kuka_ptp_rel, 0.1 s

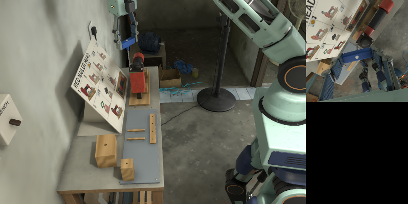R joints 14 46 -24 56 17 80 -4, 598 -269 331, 0 0 -100, -50 -87 0, 75. Torso joints 438. Base. Camera 293 633 783, 17 -75 -64, -98 -19 -4

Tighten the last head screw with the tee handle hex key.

PTP_REL {A1 1.17, A2 -0.36, A3 2.56, A4 0.09, A5 -1.82, A6 -0.31, A7 -11.50}
GRIP(65.0)
